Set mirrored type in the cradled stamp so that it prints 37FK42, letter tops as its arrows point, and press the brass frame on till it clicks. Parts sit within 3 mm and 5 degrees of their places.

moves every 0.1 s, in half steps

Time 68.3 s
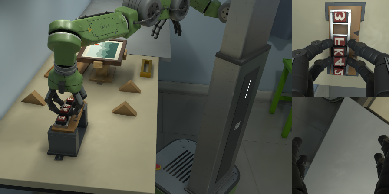C531 R541644651501600500412501452126t518426647i518574647m482574647r482426647e609599621 L454636449494597524600507496023t518519647i518480647m482480647r482519646e505570497

L495504491519498485500m500509497
L496502493515500489500
L499500496509500495500
L500500500506500497500r500492498
hold
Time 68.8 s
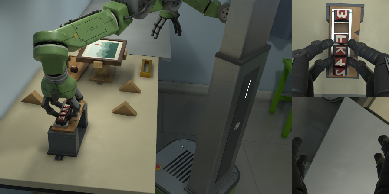C531 R541644651501600500412501452126t518426647i518574647m482574647r482426647e609599621 L453637448501594535600500496023t518519647i518480647m482480647r482520646e498561487

hold
hold
Lt500503500i500498500m500506498r500494498
Lt500508500i500492500m500499498r500501499
Lt500509500i500492500m500497498r500503499
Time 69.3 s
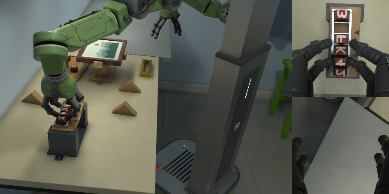C531 R541644651501600500412501452126t518426647i518574647m482574647r482426647e609599621 L453637448501594534600500496032t518524647i518476647m482480646r482521646e498561486

Lm500495499r500504499
Lm500495500r500504499
L504498502m500494502r500505501
L504496502r500504501
L503484503r500503501e503502503
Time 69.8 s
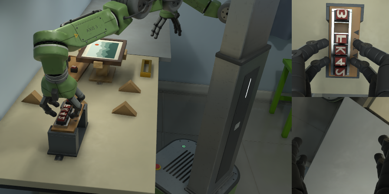C531 R541644651501600500412501452126t518426647i518574647m482574647r482426647e609599621 L453637448501594534600500496041t518529647i518472647m482473647r482527646e498561486

L501470507e502506509
L493462528499506501500e502514526
L484460556497514500500t500497500i500503500m500503500r500498500
L475472588497522500500t500496499i500505499m500505499r500496499e495534562
L469486611497528500500t500493498i500511497m500510497r500490498e493542572
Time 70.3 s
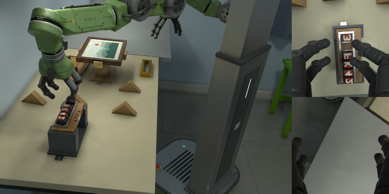C531 R541644651501600500412501452126t518426647i518574647m482574647r482426647e609599621 L448629462504595531599500484035t518526646i518475646m482475646r482526646e498565496

L466500619497532500500t500498500i500502500m500502500r500499500
L464508620497536500500t500500501i500498501m500498501r500501501
L469520619497542500500t500502501
L470522618499546501500
L471524616499546501500
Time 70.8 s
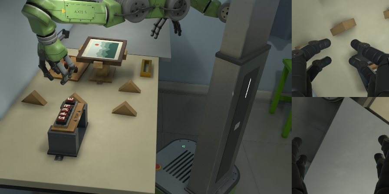C531 R541644651501600500412501452126t518426647i518574647m482574647r482426647e609599621 L439633494514596524586500449034t518525647i518475647m482475647r482525647e496573517

L473526615497546503500
L474528614497546503500
L474526614498546504500
L476528615498544504500
L481530615500538503500
